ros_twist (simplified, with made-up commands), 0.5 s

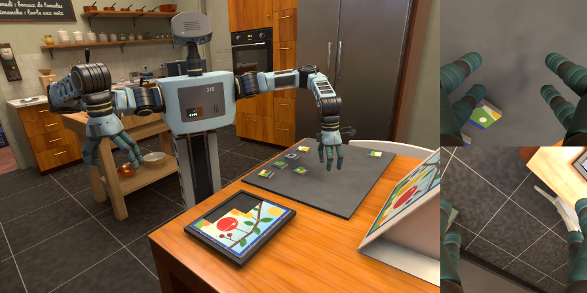R 451 -361 261, 0 0 -100, 43 91 0, 112, tips 19 -66 131, 19 66 131, -19 66 131, -19 -66 131. L 445 382 72, 6 2 -100, 92 -39 5, 59, tips 19 37 131, 19 -38 131, -19 -38 131, -19 37 131. Base. Camera 1146 -302 526, -88 31 -36, 36 93 -9

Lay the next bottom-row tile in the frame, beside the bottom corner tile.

right_twist: {linear: {x: 0.000, y: 0.001, z: 0.000}, angular: {x: 0.00, y: 0.00, z: 0.00}}
right_gripper: {position: 0.112}
right_thumb: {thumb_x: 0.000, thumb_y: 0.000, thumb_z: 0.000}
right_index: {index_x: 0.000, index_y: 0.000, index_z: 0.000}
right_middle: {middle_x: 0.000, middle_y: 0.000, middle_z: 0.000}
right_ring: {ring_x: 0.000, ring_y: 0.000, ring_z: 0.000}
left_twist: {linear: {x: -0.043, y: 0.271, z: -0.001}, angular: {x: -0.01, y: 0.06, z: -0.52}}
left_gripper: {position: 0.058}
left_thumb: {thumb_x: 0.000, thumb_y: 0.000, thumb_z: 0.000}
left_index: {index_x: 0.000, index_y: 0.000, index_z: 0.000}
left_middle: {middle_x: 0.000, middle_y: 0.000, middle_z: 0.000}
left_ring: {ring_x: 0.000, ring_y: 0.000, ring_z: 0.000}
cmd_vel: {linear: {x: 0.000, y: 0.000}, angular: {z: 0.000}}
